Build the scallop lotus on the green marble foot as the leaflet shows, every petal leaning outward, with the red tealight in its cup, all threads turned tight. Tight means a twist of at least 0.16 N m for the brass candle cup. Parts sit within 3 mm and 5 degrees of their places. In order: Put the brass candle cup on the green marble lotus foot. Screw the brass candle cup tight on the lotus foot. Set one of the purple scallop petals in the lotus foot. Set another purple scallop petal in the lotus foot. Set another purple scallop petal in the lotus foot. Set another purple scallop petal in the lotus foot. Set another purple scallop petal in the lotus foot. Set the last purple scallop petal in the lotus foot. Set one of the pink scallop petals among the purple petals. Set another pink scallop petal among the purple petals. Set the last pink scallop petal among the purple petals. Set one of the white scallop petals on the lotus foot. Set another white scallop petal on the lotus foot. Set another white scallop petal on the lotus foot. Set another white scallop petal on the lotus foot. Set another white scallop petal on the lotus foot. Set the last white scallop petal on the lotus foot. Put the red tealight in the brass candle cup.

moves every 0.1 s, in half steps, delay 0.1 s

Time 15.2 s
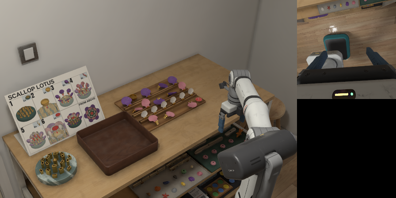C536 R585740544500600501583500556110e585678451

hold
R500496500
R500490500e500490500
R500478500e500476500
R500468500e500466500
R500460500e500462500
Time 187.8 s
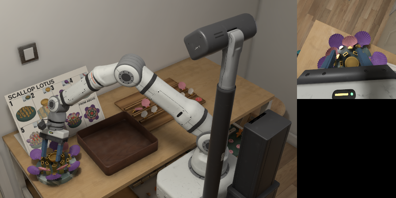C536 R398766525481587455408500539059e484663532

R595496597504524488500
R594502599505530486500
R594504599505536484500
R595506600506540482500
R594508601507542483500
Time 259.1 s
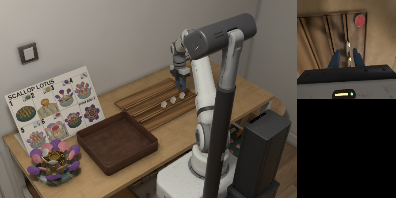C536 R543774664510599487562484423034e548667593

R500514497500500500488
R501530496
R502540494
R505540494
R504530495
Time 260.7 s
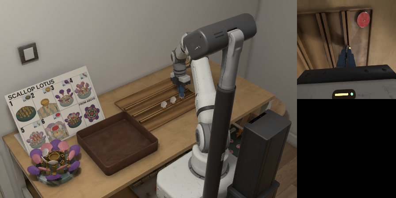C536 R543785662510599487562484423004e548672596

hold
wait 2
R500484500
R498466499
R495448496
R488440489
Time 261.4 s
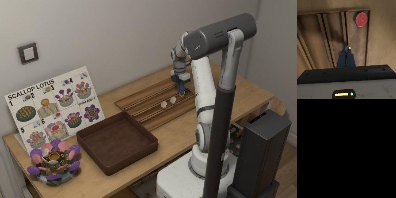C536 R543780662510599487562484423003e548670595

R464440464500494500500
R437446437499488502500
R419458418499474504500
R412472411497460508500
R410482409496442512500
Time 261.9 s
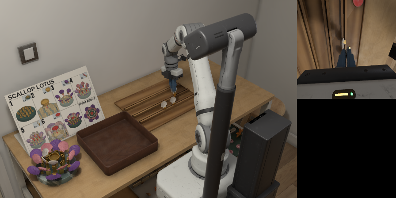C536 R529767647510599489572485433003e543656583

R407488410497428515500
R409492408497418515500
R409492408498414513500
R407492410499412514500
R406494409501410513500
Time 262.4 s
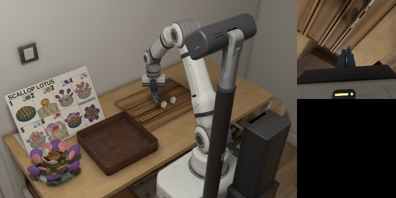C536 R504764623505600493600495497003e533646567

R407494410501408513500
R407492410503410512500
R409492408503410512500
R407492407505410511500
R406494409506410509500
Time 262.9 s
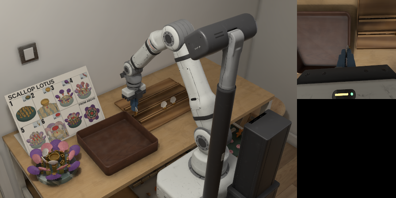C536 R478762598499600497568503573003e525640552

R407494410507410508500
R407492410507410508500
R405492410507410508500
R405494410508410506500
R405494410511410505500
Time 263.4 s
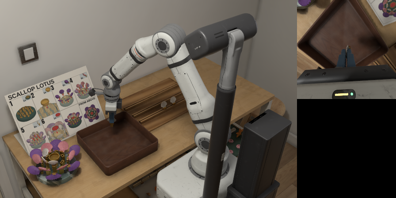C536 R453760574493600502491498600003e517639539

R406492409512410504500
R407492410513410502500
R407494410513418502500
R406496409510426503500
R407502410509442502500
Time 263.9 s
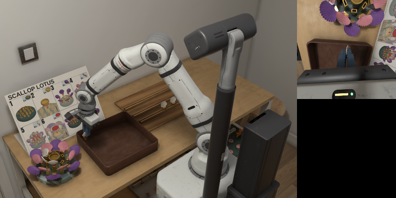C536 R431759552489599506426488567003e506642528

R411508412507458500500
R424522424504474501500
R441532442503486502500
R466536468
R488530489499500502500
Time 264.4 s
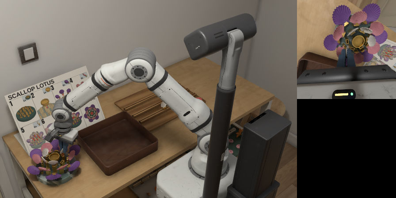C536 R408764530486599508408484535003e492652519

R498518499
hold
hold
hold
R500502500
R500506500
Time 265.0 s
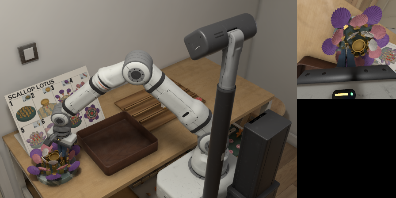C536 R407767529486599507408484535003e490654518

R500510500497500500500
R501510498
R500510500500500500500
R500510500
R500510500
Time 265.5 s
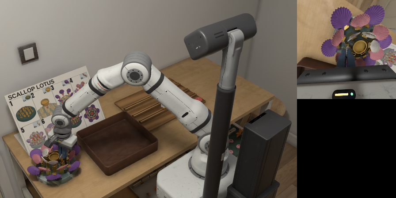C536 R407770529486599507408484535003e489655519

R500512500
R500516500
R500514500
R500508500
hold
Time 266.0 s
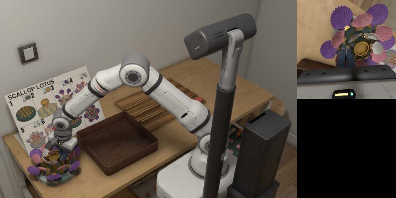C536 R407773529486599507408484535003e487657519

R500502500
hold
hold
R500502500500500500512
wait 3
R500490500
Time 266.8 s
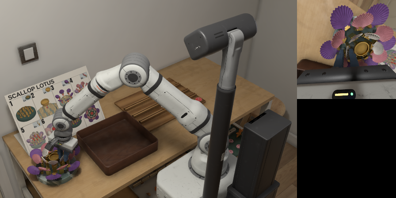C536 R407773529485599507408484535015e487657519

R500476500
R511462513
R533452536
R555452560498502499519
R574468579497504498500
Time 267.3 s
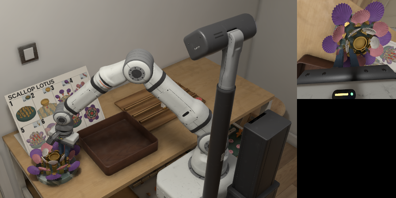C536 R410766533485599507408484535015e492652520

R584486589495508496500
R587498594495512494500
R589502592495514494500
R587506591495514494500
R587508591493514492500
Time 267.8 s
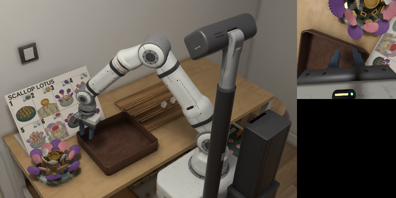C536 R432762556489599503411489543034e505644531

R587510591494516491500
R587508591494516491500
R587508591494514491500
R587508594494516491500
R589510592494516491500
